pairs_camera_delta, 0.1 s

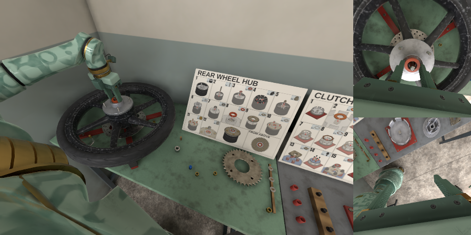R 522 251 15, 0 70 71, 82 40 -40, 110. L -272 -88 586, 4 64 77, 91 29 -29, 39. Base. Head 35 45. Camera 530, 0 -71 -71

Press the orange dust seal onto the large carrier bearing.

R: position x=+0 y=+0 z=+0 | L: position x=-1 y=+1 z=-1 grip=-10 | base forward=+0 left=+0 turn_left=+0.0 | head pan=-0.2 tilt=+0.1
